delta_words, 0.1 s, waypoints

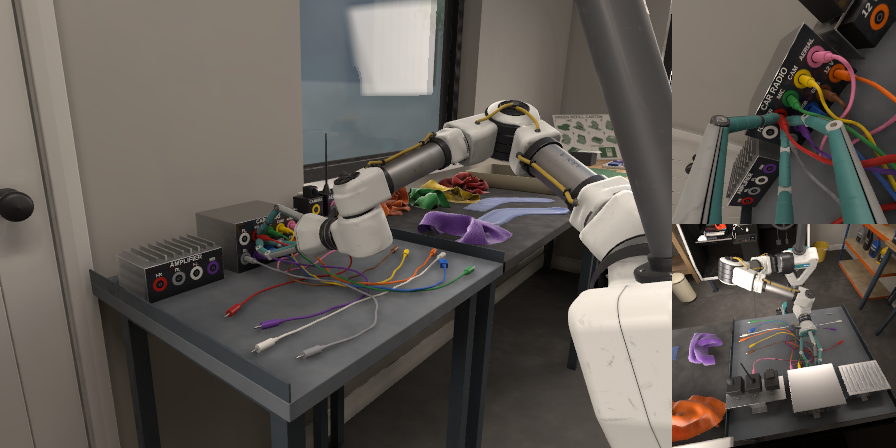R -161 287 945, -73 24 64, 18 97 -15, 4, tips 0 -13 197, 4 5 199, -4 4 199. Base. Camera 357, 0 26 97, 100 0 0

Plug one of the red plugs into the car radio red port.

R left 5 down 2 away 7 tipaway 0 open 23t500520493i474482485m527482485 B500500500
